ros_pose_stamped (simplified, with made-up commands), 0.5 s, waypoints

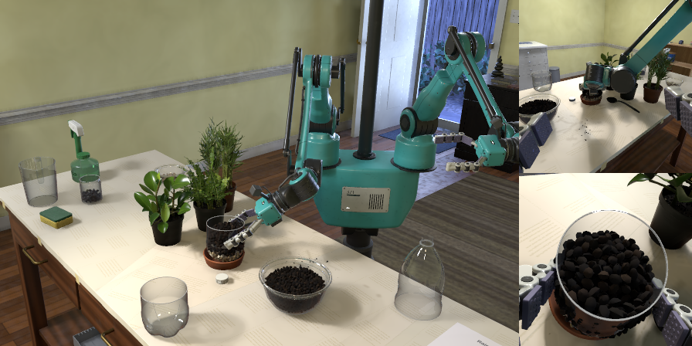R 637 -458 81, 13 -81 -57, -99 -15 0, 89. L 555 119 321, 4 -100 -7, -96 -6 26, 116. Camera 1992 -286 833, -92 -6 -38, -7 100 1
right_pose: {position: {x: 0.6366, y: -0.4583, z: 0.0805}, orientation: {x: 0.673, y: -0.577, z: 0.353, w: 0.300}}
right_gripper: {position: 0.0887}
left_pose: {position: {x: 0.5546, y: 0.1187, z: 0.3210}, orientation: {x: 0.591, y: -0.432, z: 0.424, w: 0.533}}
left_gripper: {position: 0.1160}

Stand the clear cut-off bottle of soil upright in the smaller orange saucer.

right_pose: {position: {x: 0.6322, y: -0.4508, z: 0.0772}, orientation: {x: 0.674, y: -0.576, z: 0.351, w: 0.300}}
right_gripper: {position: 0.1138}
left_pose: {position: {x: 0.5546, y: 0.1190, z: 0.3210}, orientation: {x: 0.590, y: -0.432, z: 0.425, w: 0.533}}
